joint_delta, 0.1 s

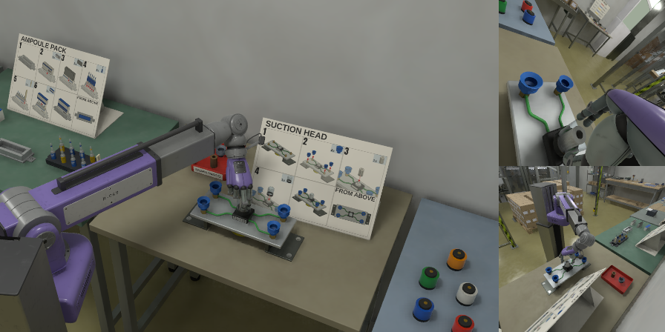R joints 45 89 171 -35 -108 114, 403 -502 131, -4 1 -100, -96 -28 4, 50, tips 15 15 122, 23 81 124, 7 79 124, -8 29 67, -17 31 58. Torso joints 694. Camera -946 -579 1392, 77 4 -64, 7 -100 3

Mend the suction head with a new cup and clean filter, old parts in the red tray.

R493499442463666288501t500500500i500499499m500501499r499501508l499500508
